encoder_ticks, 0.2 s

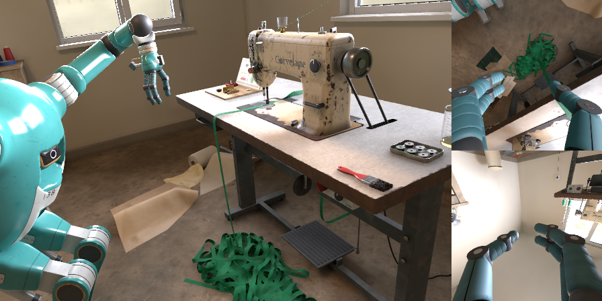R joints -43 3 29 108 6 64 -54, 92 -487 670, 97 -19 14, 19 98 0, 26, tips 0 -22 145, 12 21 147, -12 21 147. L joints 145 95 -80 121 113 -96 -50, 450 256 881, 11 -4 -99, 34 94 0, 75, tips 0 46 146, 12 -46 146, -12 -46 146. Torso joints 229. Base. Camera 633 -910 1150, 1 92 -40, 99 -6 -11
1557,2081,2374,3272,2111,2773,1435,26,0,-22,145,12,21,147,-12,21,147,3699,3126,1139,3425,3332,961,1478,75,0,46,146,12,-46,146,-12,-46,146,229,0,0,2048

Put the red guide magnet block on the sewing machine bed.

1557,2081,2374,3273,2111,2771,1435,26,0,-22,146,12,21,147,-12,21,147,3698,3124,1138,3423,3332,961,1477,75,0,47,145,12,-45,147,-12,-45,147,229,22,-2,2085
